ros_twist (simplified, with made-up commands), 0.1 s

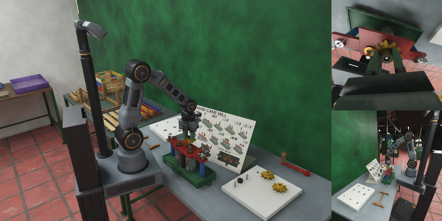R 391 46 211, 0 0 -100, 65 -76 0, 29. Base. Camera -99 -1101 918, 28 87 -40, 94 -33 -7

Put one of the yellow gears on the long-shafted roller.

twist: {linear: {x: 0.002, y: 0.000, z: -0.047}, angular: {x: 0.00, y: 0.00, z: 0.00}}
gripper: {position: 0.016}
cmd_vel: {linear: {x: 0.000, y: 0.000}, angular: {z: 0.00}}
